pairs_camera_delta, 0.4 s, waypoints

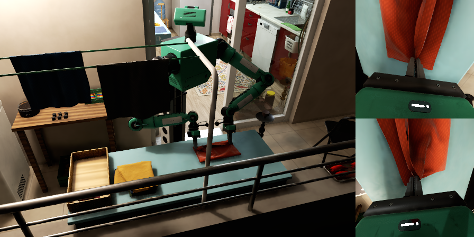R 120 191 1785, 11 98 18, 24 15 -96, 1. L 357 159 1835, 11 98 17, -22 -14 96, 4. Base. Camera 2013, 1 -82 -58

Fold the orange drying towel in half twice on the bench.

R: position x=+1 y=+0 z=-1 rotation rx=+1.9 ry=-0.2 rz=+0.2 grip=+12 | L: position x=-1 y=+0 z=-1 rotation rx=+1.9 ry=-0.5 rz=+0.7 grip=+10 | base forward=+0 left=+0 turn_left=+0.0
